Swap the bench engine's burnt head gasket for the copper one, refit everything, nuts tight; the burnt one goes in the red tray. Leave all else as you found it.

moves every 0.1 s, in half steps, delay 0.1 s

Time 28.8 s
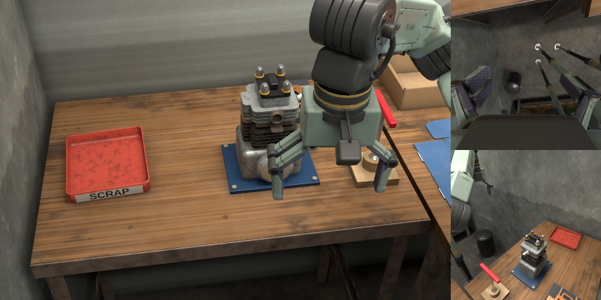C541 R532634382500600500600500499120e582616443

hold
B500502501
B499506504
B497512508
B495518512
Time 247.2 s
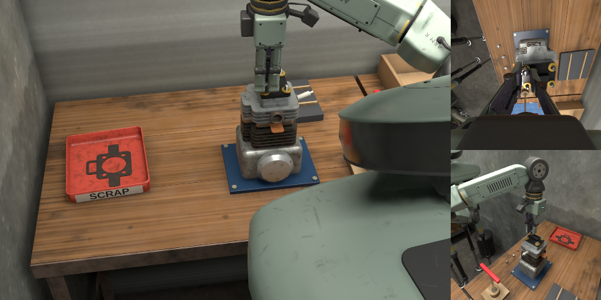C541 R517651469500600500495500600017e587620421

R498500502500444500500
R498500502500418500500
R498500500500398500500e496540528
R498500500500390500500
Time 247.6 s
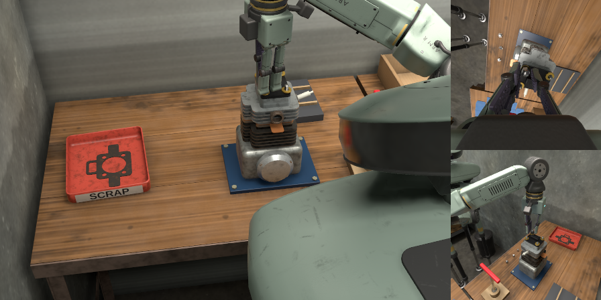C541 R516651469500600500450499587021e587624423

R498500500500386500500
R498500500500388498500e495518513
R500502500500388498500e497504503
R500500500500388498500e500500500
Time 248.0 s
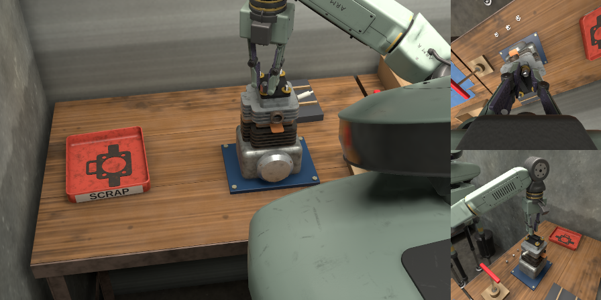C541 R516651469500600500402500521021e586631428

R500500500500388500500e500500500
R500500500500386500500e500500500
R500500500500386500500e500500500
R500500500500388500500e500498500
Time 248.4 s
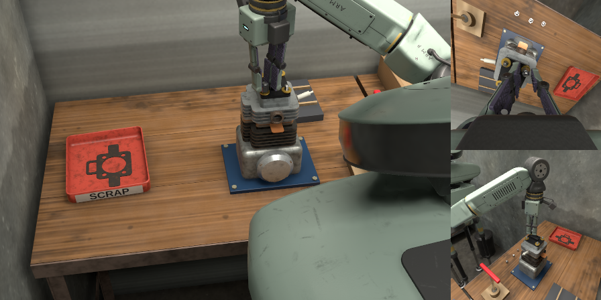C541 R516651469500600500418500442021e586631428

R500500498500386500500e500498500
R500500500500388500500e500500500
R500500500500386500500e500500500
R500500500500384500500e500500500
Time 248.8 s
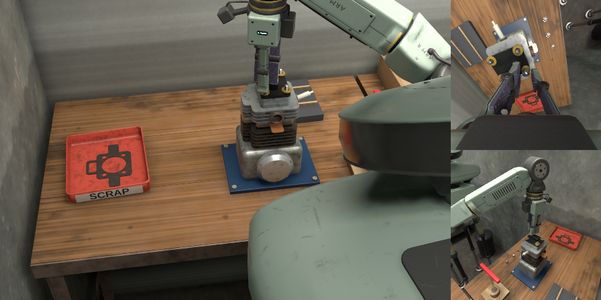C541 R516651469500600500488500401021e586631428

R500500500500388500500e500500500
R500500500500386500500e500500500
R500500500500386500500e500500500
R500500500500384500500e500500498
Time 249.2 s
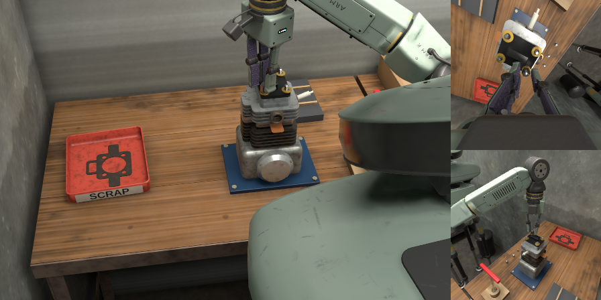C541 R516651469500600500565500424021e586631428

R500500498502386500500e502500498
R500500498502386500500e502500498
R500500498500388500500e500500500
R502500498500392498500e500500500
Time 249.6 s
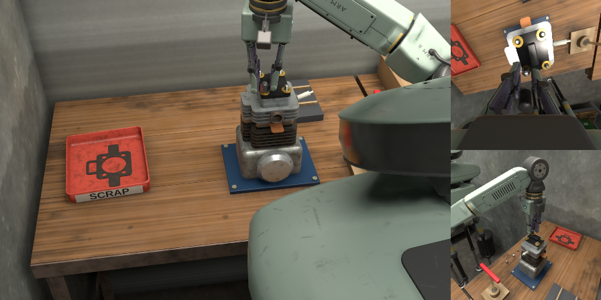C541 R516651469499600500600501497021e586631428

R502500500500404498488e500498500
R502500500500438500500
R500500500
R500500500500518500500
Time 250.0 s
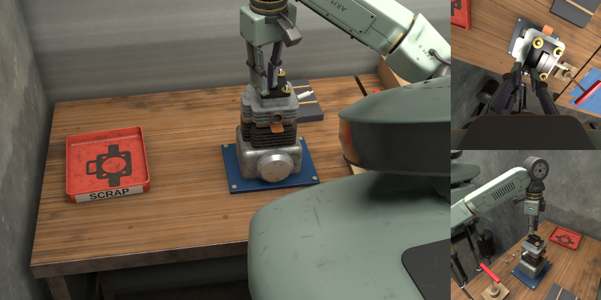C541 R516651469500600500586500551014e586631428

R500500500500550500500e503478486
R498500500500580500500
R498500500500604500494
R498500500500612500500
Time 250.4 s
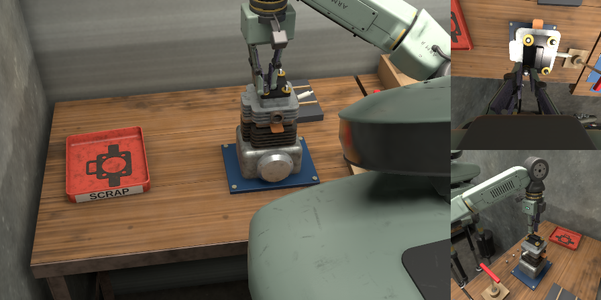C541 R516651469500600500599500510014e587628426

R498500500500614500500
R498500502500614500500e499480485
R498500502500612500500e498498500
R500500502500614500500e498500500
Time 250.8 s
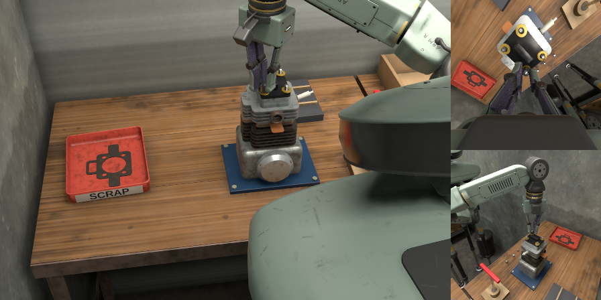C541 R516651469500600500574500433014e587621422

R500500502500612500500e500502502
R500500502500614500500e500500500
R500500502500614500500e500500500
R500500502500614500500e500504502
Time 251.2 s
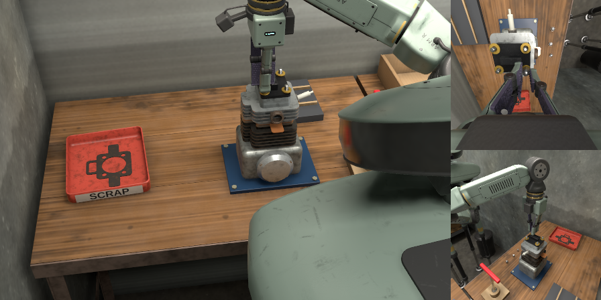C541 R516651469500600500500500400014e586621422

R502500502500612500500e500500500
R502500502500614500500e502502500
R502500502500612500500e502500498
R502500500500614500500e502502500
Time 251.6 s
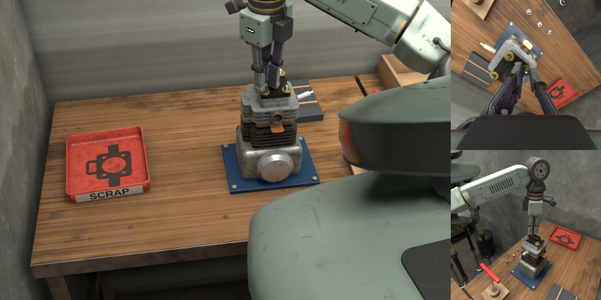C541 R516651469500600500427500432014e586622422

R502500500500616500500e502504500
R502500500500612500500e501498496
R502500500500614500500e501496496
R502500500500612500500e501494494
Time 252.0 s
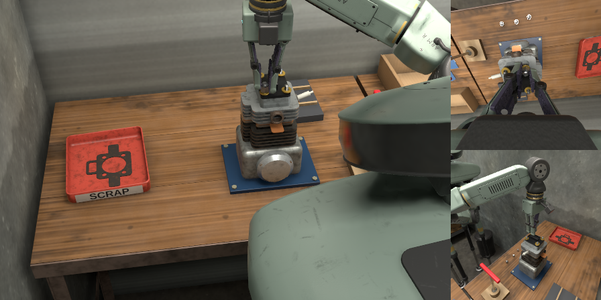C541 R516651470500600500400500509014e586622422

R502500500500614500500e502500498
R502500498500616500500e502498498
R502500498500616500500e502500500
R500500498500614500500e502502500
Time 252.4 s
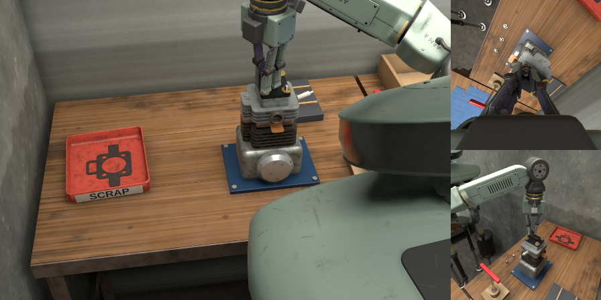C541 R517651469500600500440500580014e587621421

R500500498500606500500e500500498
R500500500500568500500
R500500500500526500500
hold
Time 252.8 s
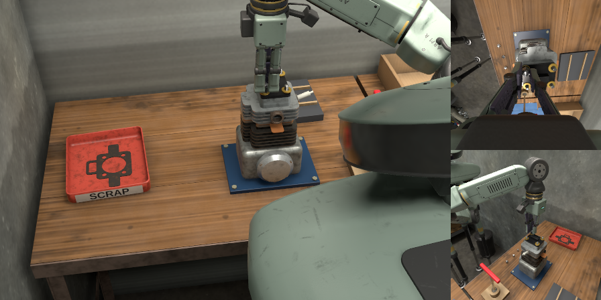C541 R517651469500600500496500600014e587621421

hold
R500500500500496500510
R500500500500490500507
R500500500500470500500
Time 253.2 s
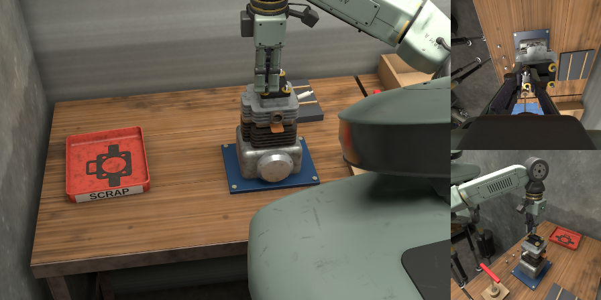C541 R517651469500600500495500600015e587621421

R498500500500444500500
R498500502500418500500
R498500502500398500500
R498500500500388500500e493540529
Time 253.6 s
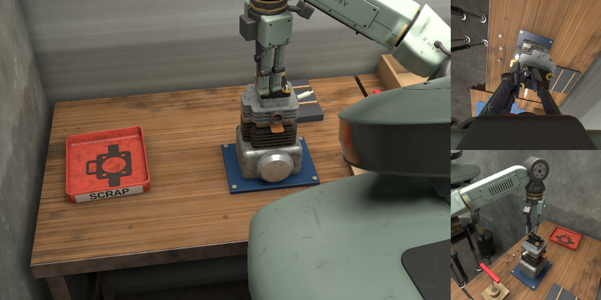C541 R516651469500600500450500587021e587624423

R498498498500388500500
R498500500500384500500e495522515
R500500500500388498500e500504502
R500500500500388498500e500498500
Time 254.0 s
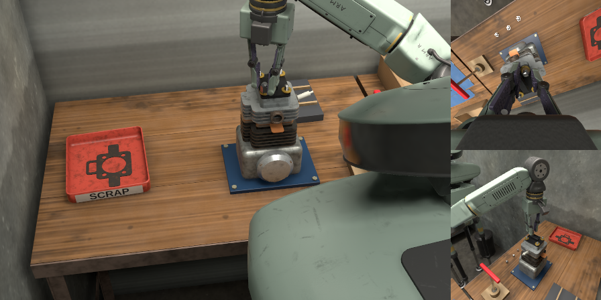C541 R516651469500600500402500521021e586631428

R500500500500386500500e500500500
R500502500500388500500e502502500
R500500500500386500500e502500498
R500500500500386500500e500498498
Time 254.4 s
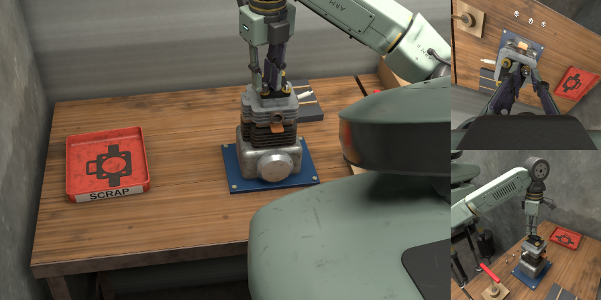C541 R516651469500600500418500442021e586631428

R500500500500388500500e500500498
R500500500500388500500e500500500
R500500500500386500500e500500500
R500500500500386500500e500500500
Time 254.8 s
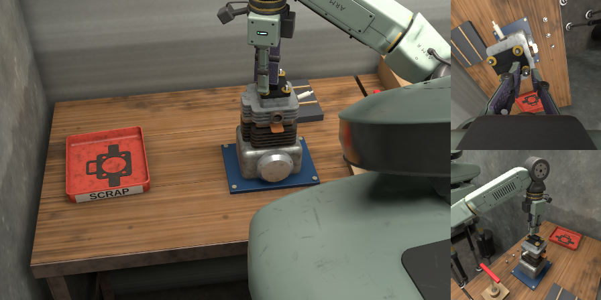C541 R516651469500600500488500401021e586631428

R500500500500388500500e500500500
R500500500500388500500e500500500
R500500500500386500500e500500500
R500500500500386500500e500500500
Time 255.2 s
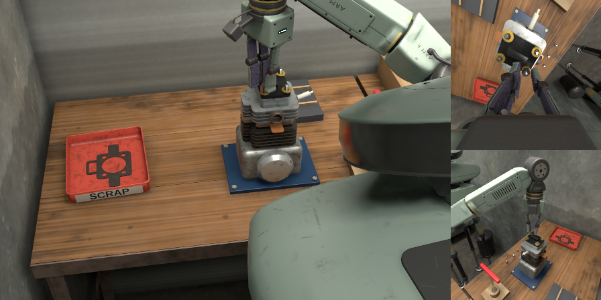C541 R516651469500600500565500424021e586631428

R500500498500386500500e500500500
R500500498500388500500e502500498
R500500498500390500500e502502500
R502500498500392500500e502500500
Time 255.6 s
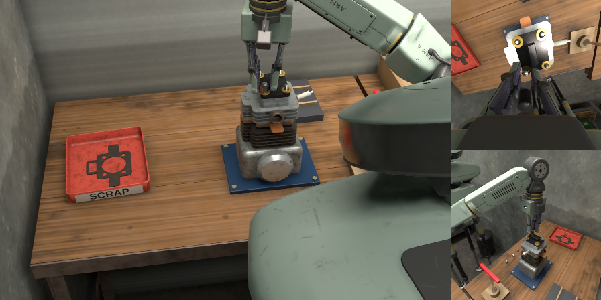C541 R516651469500600500600500498021e586631428

R502502500500406500487e502500498
R502500500500438500500
R500500500500480500500
R498500500500532500500
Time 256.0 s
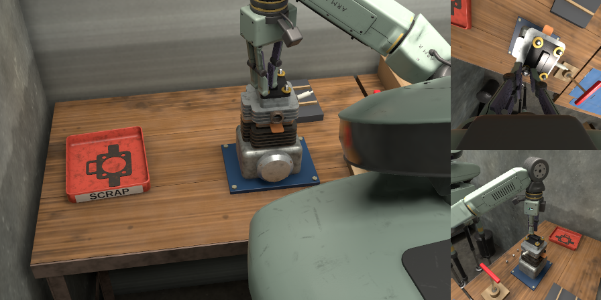C541 R516651469500600500586500551014e586631428

R498500500500574500500
R498500500500600500500e503462476
R498500500500608500500
R498500502500614500500
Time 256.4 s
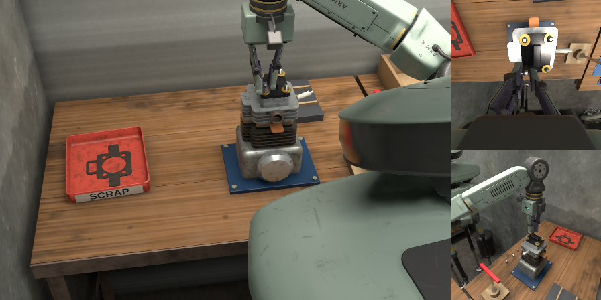C541 R516651469500600500600500498014e587627425

R498500502500612500500e500474482
R498500502500614500500e498484489
R500500502500614500500e498498500
R500500502500614500500e500500500
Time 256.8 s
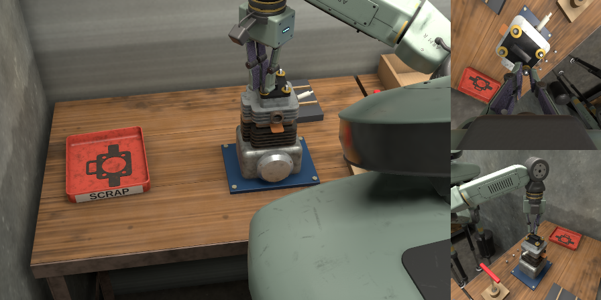C541 R516651469500600500566500425014e586621421

R500500502500612500500e500500502
R500500502500612500500e500502502
R500500502500614500500e498498500
R502500502500614500500e500502502
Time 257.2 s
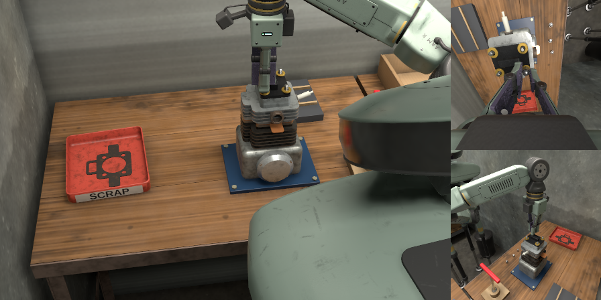C541 R516651469500600500490500401014e586621422

R502500502500616500500e500500500
R502500502500612500500e500502500
R502500500500614500500e500502500
R502500500500614500500e500498498
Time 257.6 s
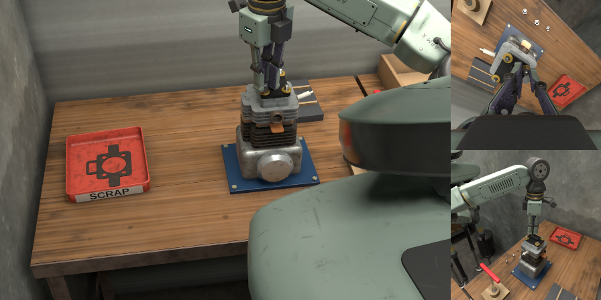C541 R516651469500600500419500441014e586621422

R502500500500614500500e502502500
R502500500500614500500e502500500
R502500500500610502500e502502500
R502500500500590502500
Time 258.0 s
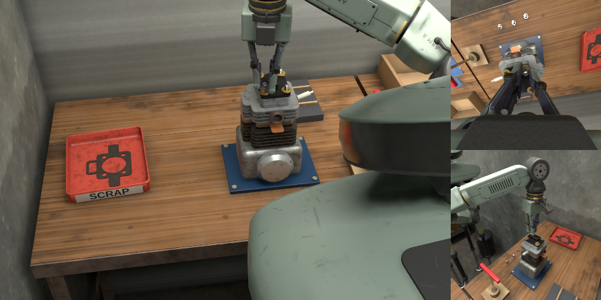C541 R516651470500600500402500521014e586621422

R502500500500564500500e502502500
R500500500500548500500e502514511
R500500500500538500500
R500500500500530500500
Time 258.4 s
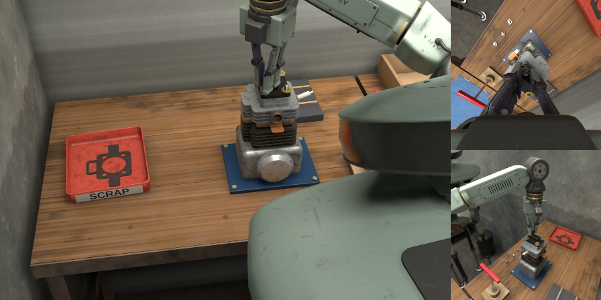C541 R516651469500600500421500562014e587622422

R500500500500526500500
R500500500500516500500
R500500500500508500500
hold
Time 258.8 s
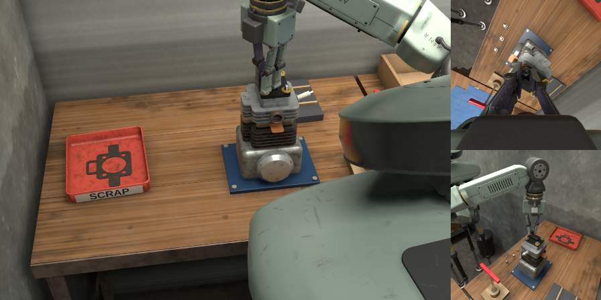C541 R517651469500600500432500573014e587621421

hold
R500500500500500500510
R500500500500500500507
hold
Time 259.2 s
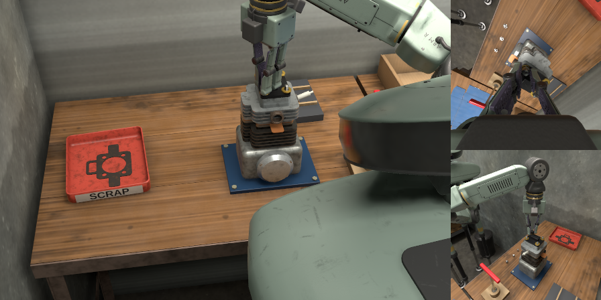C541 R517651469500600500432500573018e587620421

hold
R500502500
R500506500
R500510500
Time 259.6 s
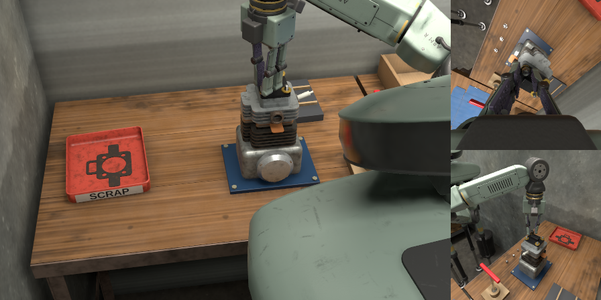C541 R516651469500600500432500573021e587621421

hold
hold
R500500500500500502479
hold
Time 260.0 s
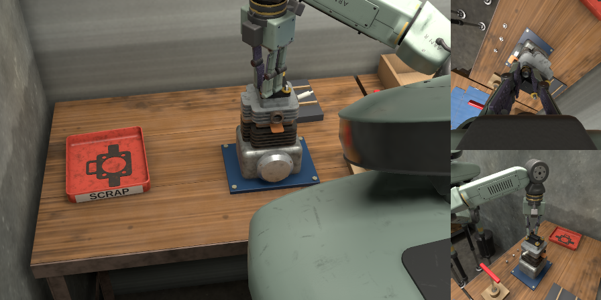C541 R516652469500600500432500573021e587621421

hold
hold
hold
hold
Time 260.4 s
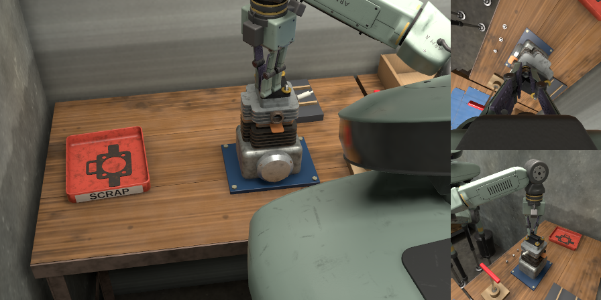C541 R517652469499600500432500574014e587621421

R500500500500500500500
R500500500500512500500
R500500500500524500500e499506504
R500500500500520500500
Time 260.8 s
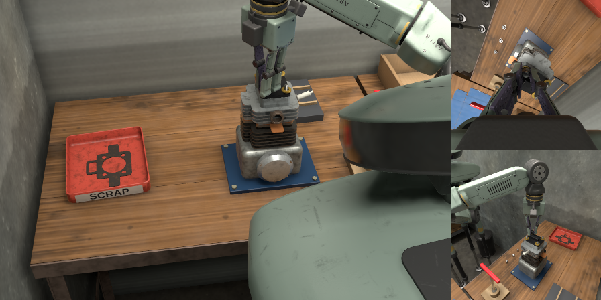C541 R517652469500600500436500577014e587621421

hold
hold
R500500500500506500500
R500500500500512500500
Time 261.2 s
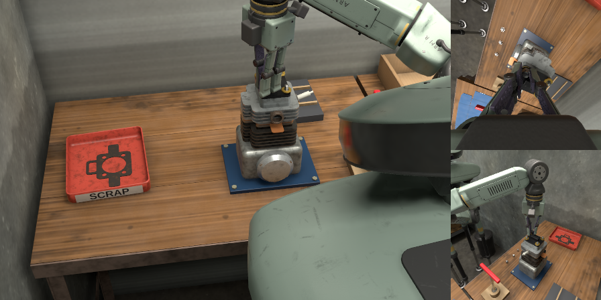C541 R517652469500600500441500581014e587622421

R500500500500516500500
R500500500500516500500
R500500500500514500500
R500500500500514500500
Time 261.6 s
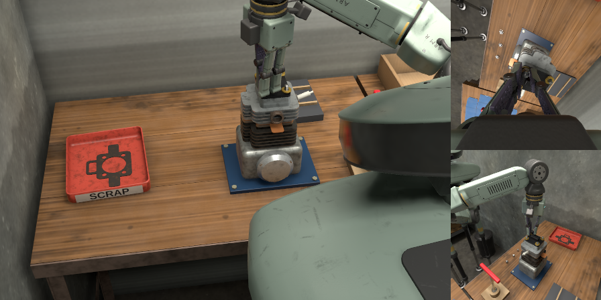C541 R517652469500600500449500586014e587621421

R500500500500514500500e499504504
R500500500500514500500e500512508
R500500500500514500500e500512510
R500500500500516500500e500510508
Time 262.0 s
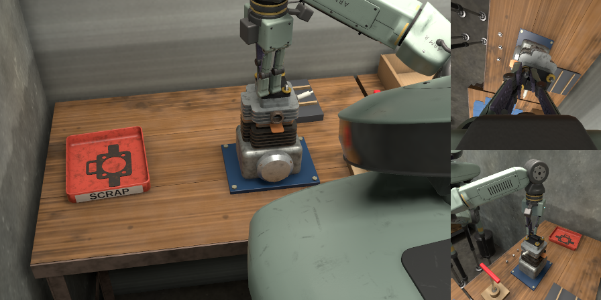C541 R516652469500600500458500591014e587622421

R504500501500514500500
R504500501500514500500
R504500499500514500500
R504500499500514498500
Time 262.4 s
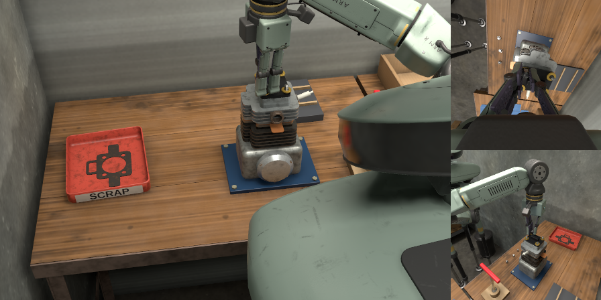C541 R516652469499600500467499595013e587623422

R504500499498514498500
R504500499498516498500
R504500499500520500500
R504500499500528500500
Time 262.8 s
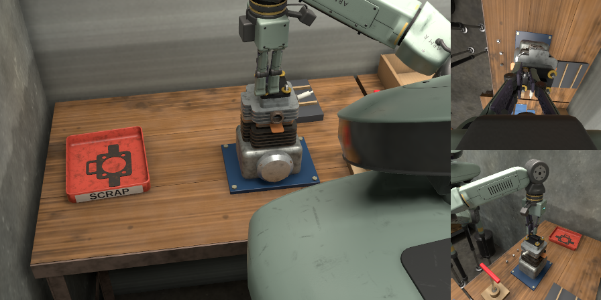C541 R516652469500600500478500597013e587621421

R504500499498534498500
R504500499498536498500
R504500499500522500500
R504500499500508500500
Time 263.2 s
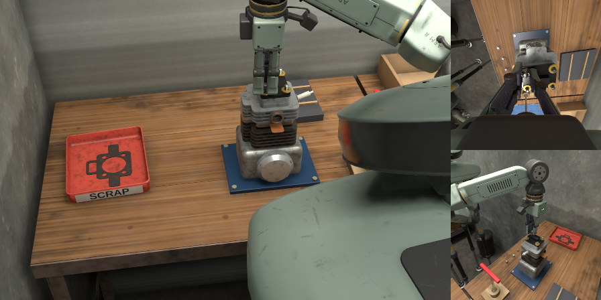C541 R516652469500600500500500600013e587619419

hold
hold
R504500499500498498510
R504498499500496498508
R502492498
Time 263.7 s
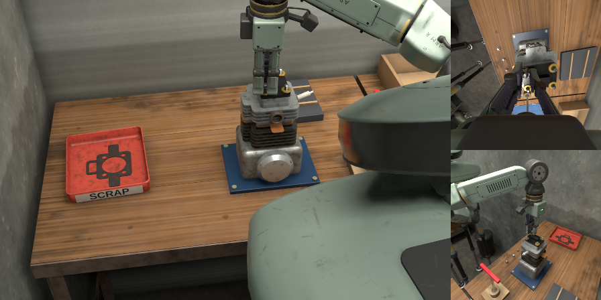C541 R516652469499600500501500600014e587619419

R500488500498492500500
R500492500500460500500
R500498502500424500500e501532523
R500500502500406498500
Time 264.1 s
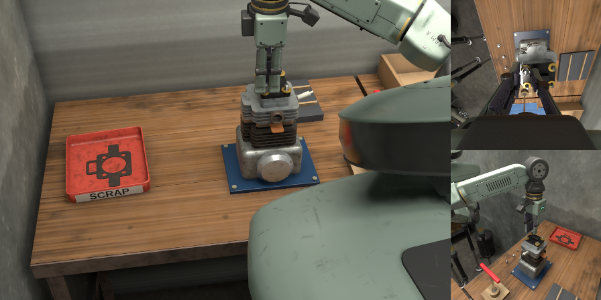C541 R517651469499600500488500599021e587619420

R498502502500410498500
R498506500500440500500
R500510500500474500500
R500510500
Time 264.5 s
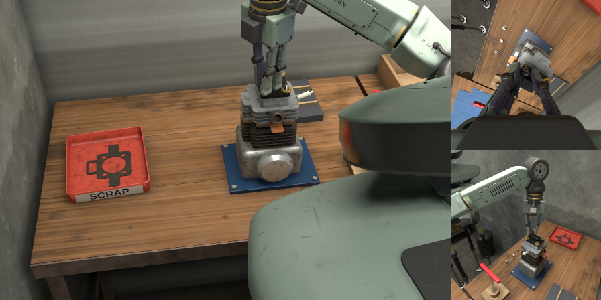C541 R516651469500600500434500575021e587626425

R500504500
hold
R500498500500500500479
R500500500
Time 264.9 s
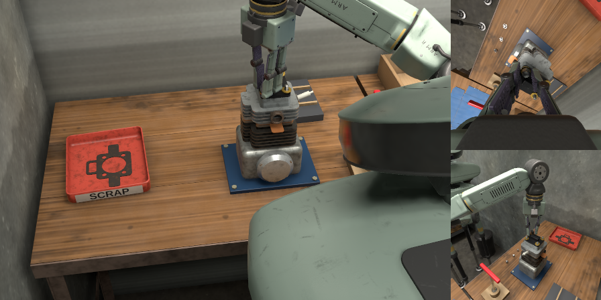C541 R516652469500600500432500573021e587626425

hold
hold
hold
hold
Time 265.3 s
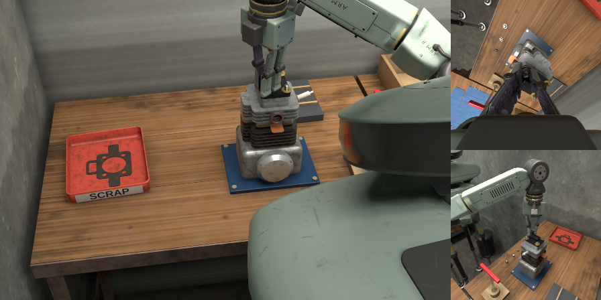C541 R516652469500600500432500574014e587626425

hold
hold
R502500500500510500500
R502500500500520500500
R500500500500522500500
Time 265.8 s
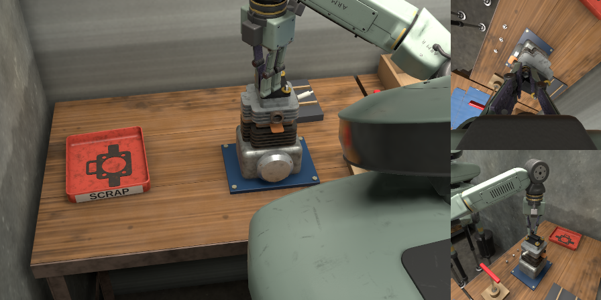C541 R516652469500600500434500575014e587626424

R500500500500516500500
R500500500500510500500
hold
hold
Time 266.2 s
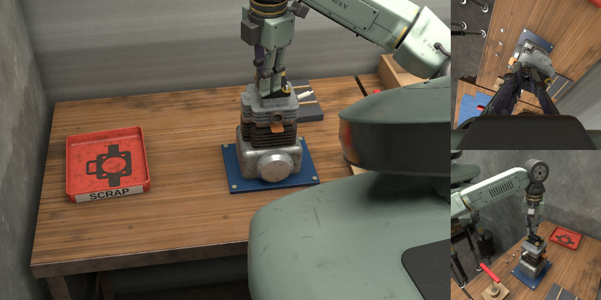C541 R517652469500600500443500582014e587625424

R500500500500508500500
R500500500500512500500
R500500500500514500500
R500500500500516500500
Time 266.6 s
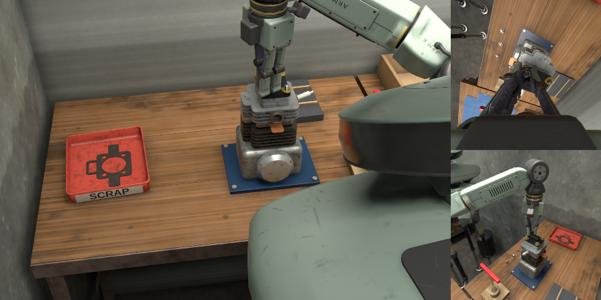C541 R517652469500600500447500584014e587624423

R500500500500516500500
R500500500500514500500
R500500500500510500500
hold
